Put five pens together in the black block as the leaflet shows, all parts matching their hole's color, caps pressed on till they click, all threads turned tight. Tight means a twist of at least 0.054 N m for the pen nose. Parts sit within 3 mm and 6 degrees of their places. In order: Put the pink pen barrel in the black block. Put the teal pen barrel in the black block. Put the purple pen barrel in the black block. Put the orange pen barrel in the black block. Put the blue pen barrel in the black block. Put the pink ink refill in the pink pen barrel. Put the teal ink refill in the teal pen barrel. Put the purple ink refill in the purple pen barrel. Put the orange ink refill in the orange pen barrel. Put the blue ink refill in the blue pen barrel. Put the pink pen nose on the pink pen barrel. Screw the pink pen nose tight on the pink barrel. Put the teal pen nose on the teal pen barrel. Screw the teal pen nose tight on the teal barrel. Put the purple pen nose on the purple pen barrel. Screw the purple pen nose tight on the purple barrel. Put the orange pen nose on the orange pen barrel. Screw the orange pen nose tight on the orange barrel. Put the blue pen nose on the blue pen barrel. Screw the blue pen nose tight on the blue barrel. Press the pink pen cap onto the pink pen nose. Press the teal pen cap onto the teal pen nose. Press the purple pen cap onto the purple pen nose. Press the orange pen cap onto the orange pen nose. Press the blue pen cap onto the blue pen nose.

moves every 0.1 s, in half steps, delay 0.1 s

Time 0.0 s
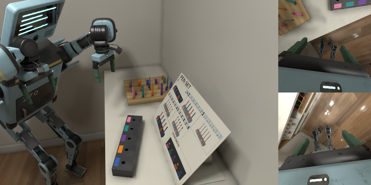C533 R394609419499600500453500412110e354569354 L457609461500600499452500412110e452568537

hold
B504498498
B515494491
B528488482
B540483475
B549479470
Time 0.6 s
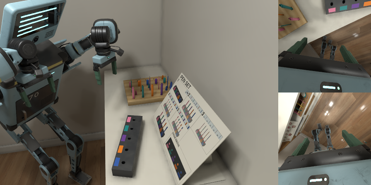C533 R398609407499600500448499414110e355569344 L462609446500600499448499415110e462568522

B553477468
B552477468
B548479471
B539483476
B527488483
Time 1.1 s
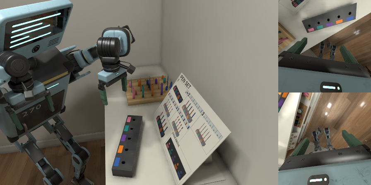C533 R406609376499600501439500421110e357569319 L475609407500600500439500421110e483568484

B512494492
hold
hold
hold
hold
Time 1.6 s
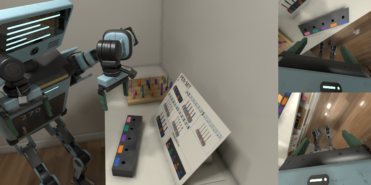C533 R406609373499600500438500421110e356569316 L475609404500600499438499422110e484568479

hold
hold
hold
L503504518500492500460
L506508537500482500460
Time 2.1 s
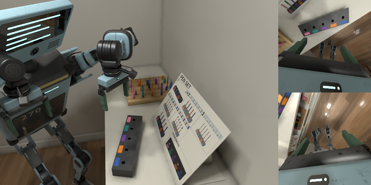C533 R406609373499600500438500421110e356569316 L476609404500600499440500420106e485568480

L510510559500474500460
L510512574500468500460
L512514580500464500460
L515514580501464502467e496512578
L515514580501464502500
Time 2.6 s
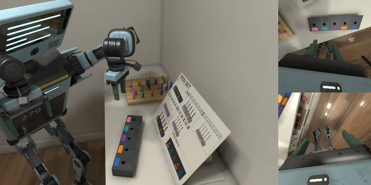C533 R406609373499600500438500421110e356569316 L479613424500600499466499406034e486572500

L512514580500464500500
L510514581502464499500e494540572
L512514580503464500500
L513514578501464502500
L512512580500464500500
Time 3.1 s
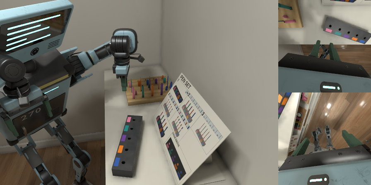C533 R406609373499600500438500421110e356569316 L482617446500600499500499400030e482582521

L512514580500464500500e478550569
L512514580500464500500
L513514581503464500500
L513514578503464500500
L512514577501464502500
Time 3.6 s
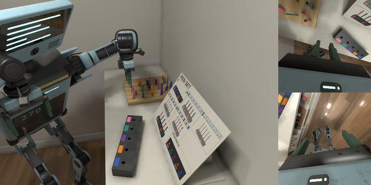C533 R406609373499600500438500421110e356569316 L485621468500600499534499406030e474594539

L511514571500464500500
L509512558502464499500
L507514544503464500500
L508530546500474500500
L508546553500486500500
